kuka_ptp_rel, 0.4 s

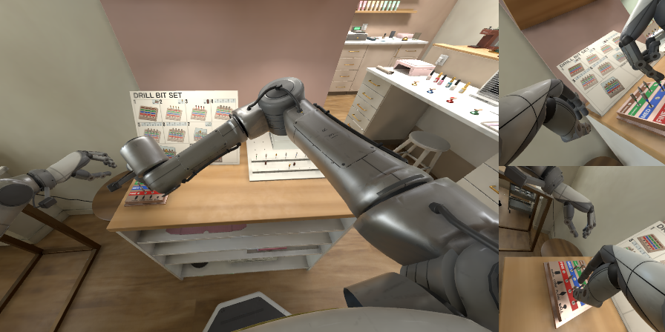R joints 94 16 -94 102 44 -60 89, 566 233 65, 6 4 -100, 82 57 7, 4, tips 16 36 134, 17 65 136, 7 47 80, -11 43 71. L joints 13 56 -3 109 81 -40 -20, 670 382 76, 47 -33 -82, -67 47 -57, 15, tips 16 -35 134, 24 -66 136, 6 -66 135, -11 -67 131. Torso joints 639. Base. Head -14 45. Camera 134 -16 520, 68 -17 -71, -24 -97 0

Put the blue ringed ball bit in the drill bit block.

R: PTP_REL {A1 -0.26, A2 12.60, A3 0.16, A4 9.68, A5 1.50, A6 4.95, A7 -7.01}
R: GRIP(4.0)
L: PTP_REL {A1 0.23, A2 0.31, A3 0.18, A4 0.17, A5 0.07, A6 -0.25, A7 0.48}
L: GRIP(14.3)
SET_torso({t1 -5.1})
